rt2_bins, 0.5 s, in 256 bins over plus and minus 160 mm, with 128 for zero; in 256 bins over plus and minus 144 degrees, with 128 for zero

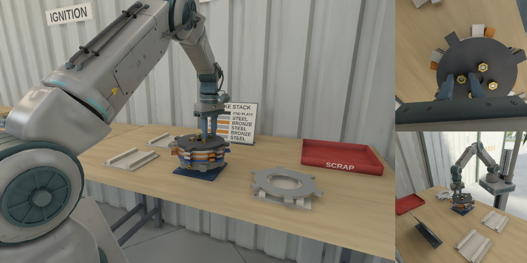R 603 301 133, 0 0 -100, -100 -4 0, 30. Base. Camera 89 -332 370, 57 78 -27, 81 -59 -2

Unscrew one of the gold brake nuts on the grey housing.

0 128 128 128 128 128 117 255 128 128 128
